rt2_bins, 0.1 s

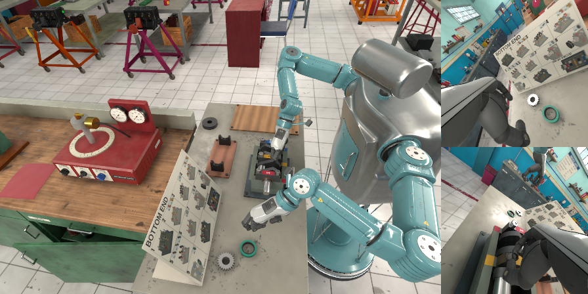R 416 26 131, 0 0 -100, 54 84 0, 7, tips 17 30 107, 18 59 109, 7 44 74. L 508 385 202, 0 0 -100, -95 -31 0, 31, tips 16 -15 108, 16 -79 109, 6 -44 74. Base. Camera 561 781 938, 9 -71 -70, -100 -6 -7

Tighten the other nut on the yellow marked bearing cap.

0 127 128 127 128 128 109 255 128 132 126 128 125 126 128 128 127 128 128 128 128 128 128 173 128 128 128 128 128 128 128 128 128 128 128 128
